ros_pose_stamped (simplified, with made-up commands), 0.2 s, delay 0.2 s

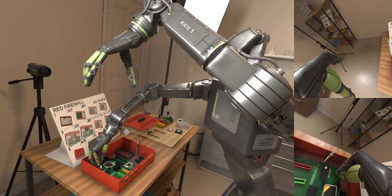R 600 -140 51, 0 1 -100, 88 47 0, 0, tips 13 41 125, 23 46 124, 6 49 124, -10 41 61, -21 40 56. L 577 121 478, 0 0 -100, -100 0 0, 96, tips 15 12 123, 21 -106 124, 4 -106 125, -13 -107 122, -28 -104 102. Base. Camera 610 605 568, -26 -93 -25, -97 24 11
right_pose: {position: {x: 0.5996, y: -0.1398, z: 0.0510}, orientation: {x: -0.513, y: -0.858, z: -0.003, w: 0.001}}
right_gripper: {position: 0.0000}
right_thumb: {thumb_x: 0.0134, thumb_y: 0.0408, thumb_z: 0.1248}
right_index: {index_x: 0.0228, index_y: 0.0462, index_z: 0.1242}
right_middle: {middle_x: 0.0057, middle_y: 0.0486, middle_z: 0.1239}
right_ring: {ring_x: -0.0100, ring_y: 0.0414, ring_z: 0.0613}
right_little: {little_x: -0.0210, little_y: 0.0398, little_z: 0.0557}
left_pose: {position: {x: 0.5771, y: 0.1207, z: 0.4784}, orientation: {x: -0.707, y: 0.707, z: 0.001, w: 0.000}}
left_gripper: {position: 0.0960}
left_thumb: {thumb_x: 0.0151, thumb_y: 0.0120, thumb_z: 0.1231}
left_index: {index_x: 0.0211, index_y: -0.1056, index_z: 0.1242}
left_middle: {middle_x: 0.0040, middle_y: -0.1062, middle_z: 0.1253}
left_ring: {ring_x: -0.0125, ring_y: -0.1069, ring_z: 0.1215}
left_little: {little_x: -0.0281, little_y: -0.1044, little_z: 0.1022}
base: {forward: 0.0000, left: 0.0000, turn_left: 0.000}

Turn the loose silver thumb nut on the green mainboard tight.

right_pose: {position: {x: 0.5970, y: -0.1370, z: 0.0428}, orientation: {x: -0.742, y: -0.670, z: -0.001, w: 0.005}}
right_thumb: {thumb_x: 0.0160, thumb_y: 0.0483, thumb_z: 0.1224}
right_index: {index_x: 0.0231, index_y: 0.0472, index_z: 0.1236}
right_middle: {middle_x: 0.0056, middle_y: 0.0479, middle_z: 0.1243}
right_ring: {ring_x: -0.0101, ring_y: 0.0414, ring_z: 0.0608}
right_little: {little_x: -0.0213, little_y: 0.0396, little_z: 0.0560}
left_pose: {position: {x: 0.5780, y: 0.1207, z: 0.4781}, orientation: {x: -0.707, y: 0.707, z: 0.001, w: -0.001}}
base: {forward: 0.0000, left: -0.0001, turn_left: 0.000}
